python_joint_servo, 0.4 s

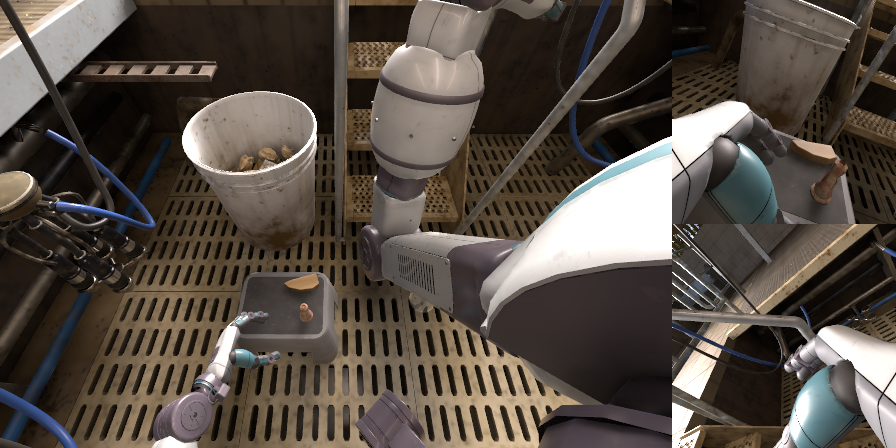R joints 71 12 31 140 123 103 -89, 480 -660 956, 59 -74 -33, -81 -56 -19, 119, tips 21 -14 152, 30 130 154, 6 130 155. L joints 39 30 -40 101 64 -30 12, 518 -43 316, -24 -71 -66, -95 32 0, 88, tips 21 -4 153, 30 -112 154, 6 -112 154. Torso joints 185. Camera 261 -51 1111, 40 -40 -82, -71 -71 0
right.servo_j([1.242, 0.216, 0.545, 2.439, 2.142, 1.795, -1.548])
right.gripper.move(0.119)
right.move_thumb(0.021, -0.014, 0.152)
right.move_index(0.030, 0.130, 0.154)
right.move_middle(0.006, 0.130, 0.155)
left.servo_j([0.679, 0.531, -0.701, 1.757, 1.115, -0.519, 0.202])
left.gripper.move(0.088)
left.move_thumb(0.021, -0.004, 0.153)
left.move_index(0.030, -0.112, 0.154)
left.move_middle(0.006, -0.112, 0.154)
torso.move(0.185)

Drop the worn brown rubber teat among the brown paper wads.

left.servo_j([0.714, 0.514, -0.734, 1.726, 1.148, -0.535, 0.160])
left.gripper.move(0.074)
left.move_thumb(0.021, -0.013, 0.153)
left.move_index(0.030, -0.103, 0.154)
left.move_middle(0.006, -0.105, 0.154)
